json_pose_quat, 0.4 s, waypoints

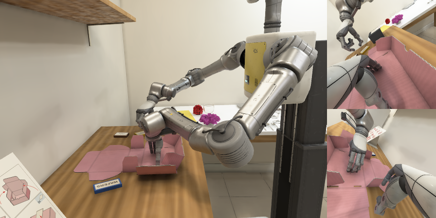R 621 -162 91, 11 15 -98, 62 76 18, 20, tips 16 25 122, 17 76 124, 7 47 80, -11 44 71. L 554 42 16, -2 -4 -100, -8 100 -3, 104, tips 9 12 132, 25 -113 135, 6 -115 135, -11 -114 131. Base. Camera 526 1009 489, -1 -97 -25, -100 2 -5
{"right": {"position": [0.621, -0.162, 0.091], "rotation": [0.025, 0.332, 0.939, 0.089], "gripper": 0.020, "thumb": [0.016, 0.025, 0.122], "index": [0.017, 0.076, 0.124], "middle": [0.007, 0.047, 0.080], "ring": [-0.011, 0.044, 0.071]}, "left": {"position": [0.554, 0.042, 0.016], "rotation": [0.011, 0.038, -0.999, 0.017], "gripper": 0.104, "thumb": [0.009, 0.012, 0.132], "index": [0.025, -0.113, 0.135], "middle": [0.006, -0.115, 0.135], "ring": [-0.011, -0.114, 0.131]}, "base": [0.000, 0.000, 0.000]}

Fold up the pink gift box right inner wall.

{"right": {"position": [0.583, -0.229, 0.044], "rotation": [0.022, 0.368, 0.925, 0.087], "gripper": 0.021}, "left": {"position": [0.552, 0.044, 0.005], "rotation": [0.019, 0.039, -0.999, 0.014], "gripper": 0.094, "thumb": [0.010, 0.006, 0.133], "middle": [0.006, -0.106, 0.137]}}
